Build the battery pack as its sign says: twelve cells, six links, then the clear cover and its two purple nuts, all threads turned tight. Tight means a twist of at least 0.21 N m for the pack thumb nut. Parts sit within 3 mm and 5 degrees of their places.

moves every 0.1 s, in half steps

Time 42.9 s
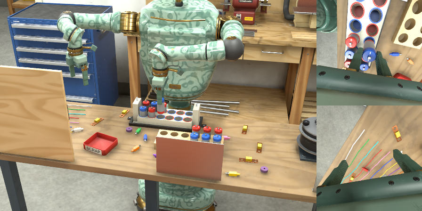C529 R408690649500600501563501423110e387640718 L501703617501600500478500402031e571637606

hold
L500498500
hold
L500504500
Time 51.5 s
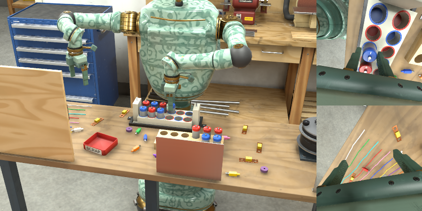C529 R408690649500600501563501423110e387640718 L513715628500600499479499402038e580644605

hold
L502482500
L502452500
L505426491
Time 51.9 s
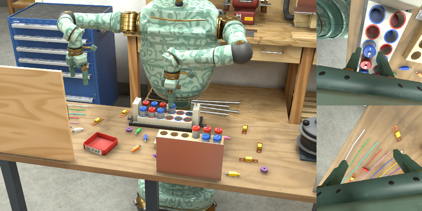C529 R408690649500600501563501423110e387640718 L514709628500600499479499402038e580640605

L514418473
L528432447
L543458416
L554488394
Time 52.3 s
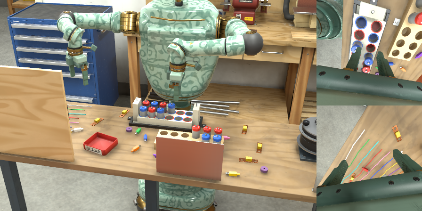C529 R408690649500600501563501423110e387640718 L521696614500600499479499402038e590631606

L557510388
L557524388500500500505
L555534388
L551538399
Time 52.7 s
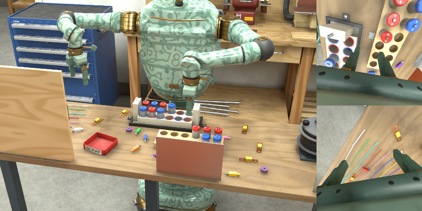C529 R408690649500600501563501423110e387640718 L533702590500600500479500402043e602638608

L542534418
L526524449
L511510478
hold
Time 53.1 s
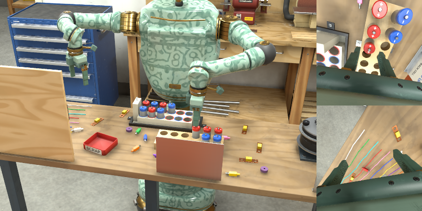C529 R408690649500600501563501423110e387640718 L537706581500600500479500402043e604642608

L500500500
hold
hold
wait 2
L500516502502500500500
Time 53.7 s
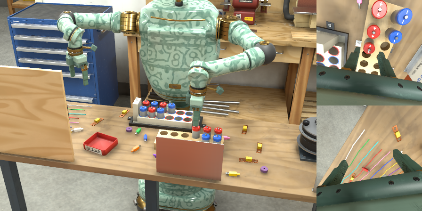C529 R408690649500600501563501423110e387640718 L537706581500600500479500402043e604642608

L498534502
L498540500
L500534500
L500524502
